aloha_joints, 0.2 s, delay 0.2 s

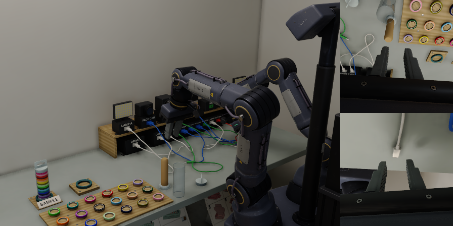R joints -24 44 -30 84 -9 90 166, 416 -227 853, -54 -18 -82, 31 -95 0, 32. L joints -1 -18 4 108 -20 74 4, 338 290 1047, 31 -1 -95, 1 100 0, 25. Torso joints 398. Base. Camera -702 1105 1593, 74 -58 -34, -61 -79 0
[-0.021, -0.311, 0.062, 1.877, -0.348, 1.289, 0.071, 0.23, -0.417, 0.773, -0.515, 1.465, -0.162, 1.573, 2.906, 0.29, 0.398, 0.000, 0.000, 0.000]

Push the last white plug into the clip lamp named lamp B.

[-0.021, -0.311, 0.061, 1.881, -0.348, 1.286, 0.071, 0.23, -0.466, 0.819, -0.636, 1.556, -0.092, 1.452, 2.833, 0.29, 0.399, 0.000, 0.000, 0.000]
